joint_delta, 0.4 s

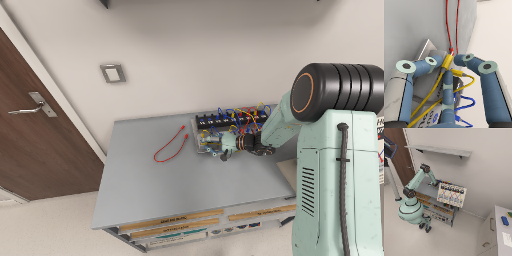R joints 14 38 116 96 62 -124, 507 88 919, 43 78 -45, 69 3 72, 23, tips 0 -19 146, 17 10 147, -17 10 147. Torso joints 274. Base. Camera 52 202 1523, 67 -7 -74, -10 -99 0

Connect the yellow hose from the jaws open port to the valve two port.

R530589420432647435501i500500500m499498500
